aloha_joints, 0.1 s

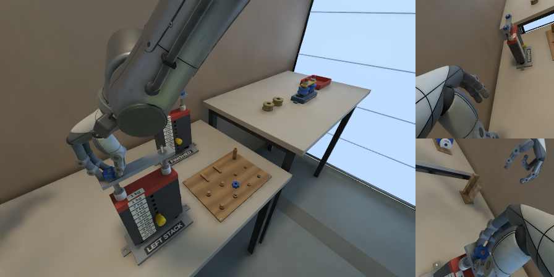R joints 155 31 -122 127 121 -3 32, 434 136 303, 0 -1 -100, 36 93 -1, 19, tips 15 29 134, 26 65 135, 6 65 135, -11 46 60. L joints 100 106 -76 119 110 -65 12, 536 419 371, -1 0 -100, -91 42 1, 62, tips 12 -12 134, 26 -90 135, 7 -90 135, -11 -43 71. Torso joints 618. Base. Head -11 36. Camera 143 -14 572, 79 -15 -59, -19 -98 0
[1.737, 1.852, -1.324, 2.078, 1.914, -1.126, 0.215, 0.60, 0.012, -0.012, 0.134, 0.026, -0.090, 0.135, 0.007, -0.090, 0.135, -0.011, -0.043, 0.071, 2.705, 0.546, -2.127, 2.218, 2.112, -0.056, 0.562, 0.19, 0.015, 0.029, 0.134, 0.026, 0.065, 0.135, 0.006, 0.065, 0.135, -0.011, 0.046, 0.060, 0.618, 0.000, 0.000, 0.000, -0.191, 0.625]

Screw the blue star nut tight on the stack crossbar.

[1.739, 1.850, -1.323, 2.081, 1.910, -1.127, 0.221, 0.59, 0.012, -0.012, 0.134, 0.026, -0.090, 0.135, 0.007, -0.091, 0.135, -0.011, -0.043, 0.071, 2.760, 0.514, -2.171, 2.233, 2.132, -0.009, 0.592, 0.04, 0.017, 0.048, 0.129, 0.024, 0.055, 0.132, 0.006, 0.056, 0.131, -0.012, 0.046, 0.060, 0.617, 0.000, 0.000, 0.000, -0.191, 0.625]
